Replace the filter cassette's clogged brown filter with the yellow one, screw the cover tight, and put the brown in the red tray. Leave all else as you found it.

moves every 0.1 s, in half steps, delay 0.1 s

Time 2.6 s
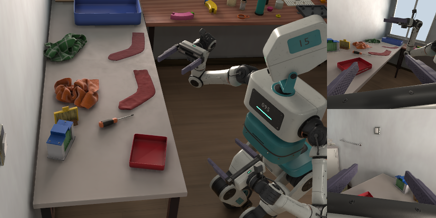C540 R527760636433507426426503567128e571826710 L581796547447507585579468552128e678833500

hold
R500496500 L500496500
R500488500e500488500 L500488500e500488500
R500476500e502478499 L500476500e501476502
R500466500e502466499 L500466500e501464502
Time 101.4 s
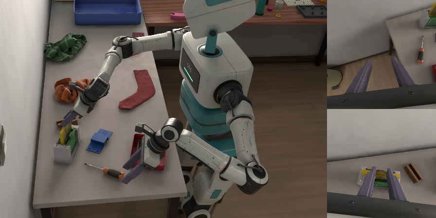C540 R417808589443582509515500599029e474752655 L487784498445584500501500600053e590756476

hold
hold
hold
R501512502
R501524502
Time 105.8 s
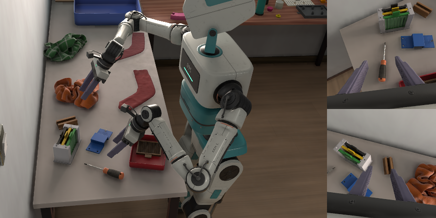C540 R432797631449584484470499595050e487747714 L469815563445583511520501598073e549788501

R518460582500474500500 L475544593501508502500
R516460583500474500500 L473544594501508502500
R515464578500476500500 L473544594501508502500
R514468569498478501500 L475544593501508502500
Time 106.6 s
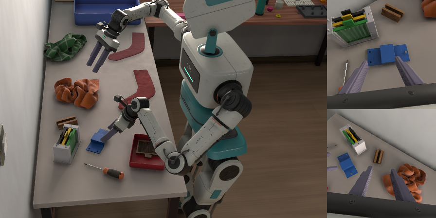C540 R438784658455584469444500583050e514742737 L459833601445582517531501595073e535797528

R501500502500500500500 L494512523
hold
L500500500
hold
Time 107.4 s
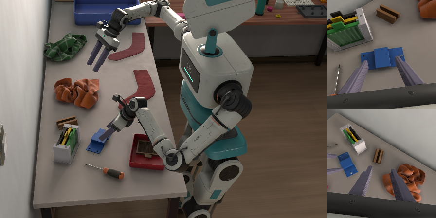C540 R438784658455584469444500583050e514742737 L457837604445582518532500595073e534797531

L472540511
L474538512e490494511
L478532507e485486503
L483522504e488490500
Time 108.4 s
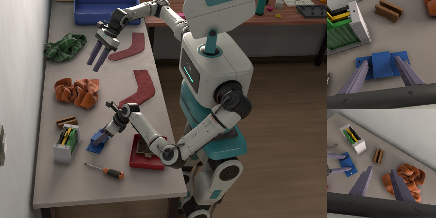C540 R438784658455584469444500583050e514742737 L450847607445582518532500595073e531796534

L500500500500500500493
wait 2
L500500500500500500493
hold
L500500500500500500493
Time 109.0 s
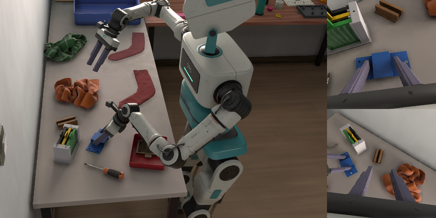C540 R438784658455584469444500583050e514742737 L450847607445582518532500595066e531796534

hold
L500500500500500500493
hold
L500500500500500500493
hold
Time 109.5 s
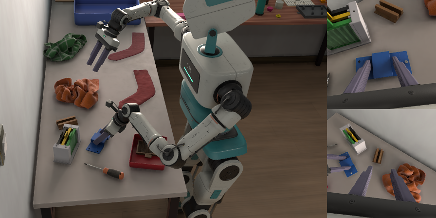C540 R438784658455584469444500583050e514742737 L450847607445582518532500595052e531796534

L500500500500500500493
hold
L500500500500500500493
L500500500500500500493
hold
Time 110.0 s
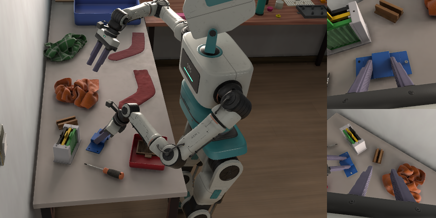C540 R438784658455584469444500583050e514742737 L450847607445582518532500595048e531796534

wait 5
L500496500
L500488500
L499478498
L498466497
L496450493500498500500
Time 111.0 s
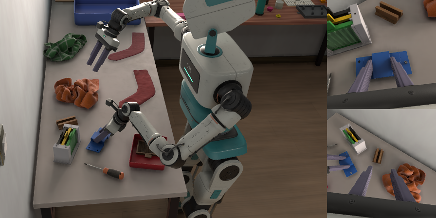C540 R438784658455584469444500583050e514742737 L450843607445582518532500595048e530794534

L492436488500494500500
L486424483500492500500
L482420476502490499500
L478420469500490500500
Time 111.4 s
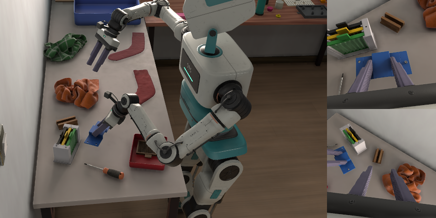C540 R438784658455584469444500583050e514742737 L447828603444582516527500596048e526789532

L471430459498490501500
L464446452500490500500
L461466447500490500500
L462486449500492500500
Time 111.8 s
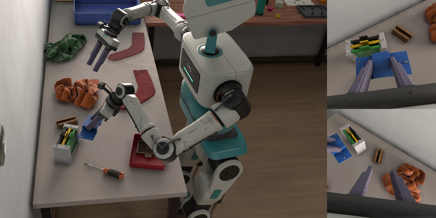C540 R438784658455584469444500583050e514742737 L440814594444582511520500598048e522782530

L471498459500494500500
L481506472498496501500
L489508483
hold
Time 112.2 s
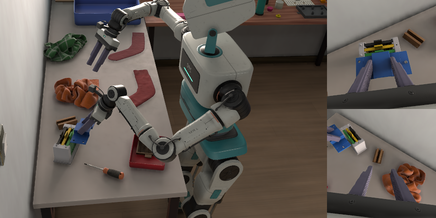C540 R438784658455584469444500583050e514742737 L435814586443582509516500599048e522781528

hold
L500500500500498500500
hold
hold
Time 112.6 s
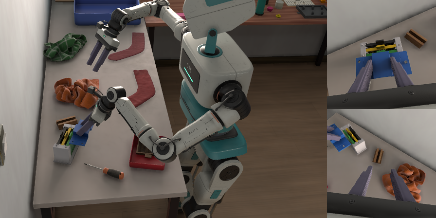C540 R438784658455584469444500583050e514742737 L434815586443582508515501599048e522781528

hold
L489500502
L479500504
L466500506
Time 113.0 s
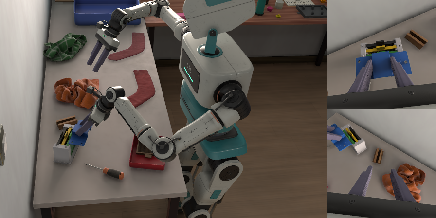C540 R438784658455584469444500583050e514742737 L432815586443582508515500599048e521780529

L454502506
L446502509502502499500
L444502510
L454506506
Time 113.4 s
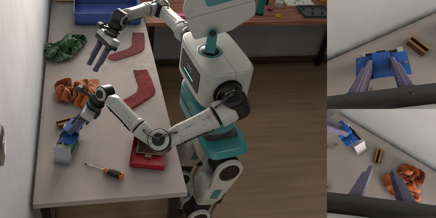C540 R438784658455584469444500583050e514742737 L421815588444583509516500599048e516775537

L467512505
L482516502
L494518502
L500516500
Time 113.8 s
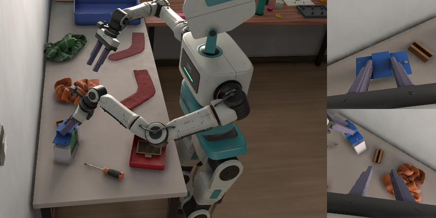C540 R438784658455584469444500583050e514742737 L416819589444582509516500599048e515774540

L500510500
L500506500
hold
hold
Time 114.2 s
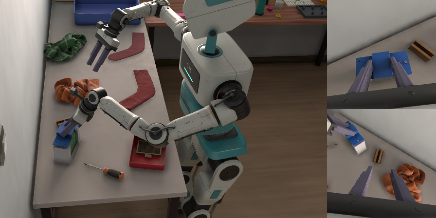C540 R438784658455584469444500583050e514742737 L416820589444582509516500599048e515775541

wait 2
L502502499
L502506499
L500508500
L500508500
L500508500
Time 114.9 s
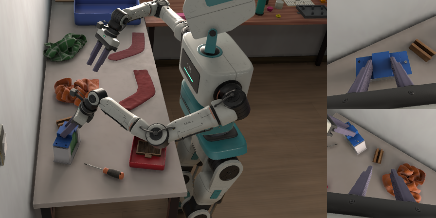C540 R438784658455584469444500583050e514742737 L416822589444582509516500599048e516776541

L500508500498498501500
L500508500
L500506500500500500500
hold
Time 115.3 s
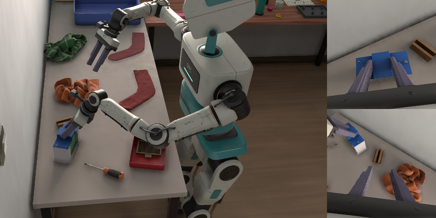C540 R438784658455584469444500583050e514742737 L416823589443582508515501599048e516776541

hold
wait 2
L500500500499500498518
hold
hold
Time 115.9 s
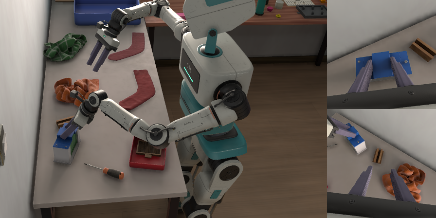C540 R438784658455584469444500583050e514742737 L416823589444582508515501599048e516776541

L502500499500500500500
hold
L500500500
L500498500
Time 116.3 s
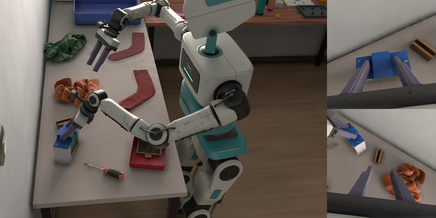C540 R438784658455584469444500583050e514742737 L416824589444582508515501599066e516776541

L504490499
L515482497
L526478492
L538482485500502500500
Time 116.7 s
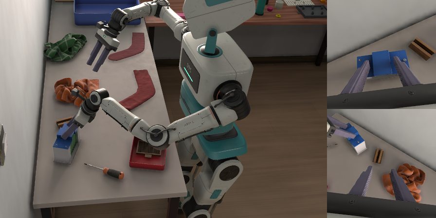C540 R438784658455584469444500583050e514742737 L419820588443582508515501599066e517777538

L551488476501506497500
L565502467501508497500
L575514458499510498500e550534434
L581524452501510497500
